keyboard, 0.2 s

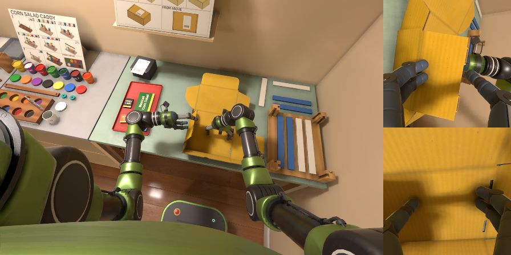R 139 873 412, 1 100 0, 98 -1 -19, 90, tips 0 -55 145, 12 53 146, -12 53 146. L -9 750 420, 81 56 17, 58 -82 -5, 59, tips 0 39 146, 12 -37 147, -12 -38 147. Base. Camera 891, 0 89 46, 100 0 0

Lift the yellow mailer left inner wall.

R> z2 L> a7 r25 w2 j3 z8 thumb 0 2 0 index 0 -1 0 middle 0 -3 0
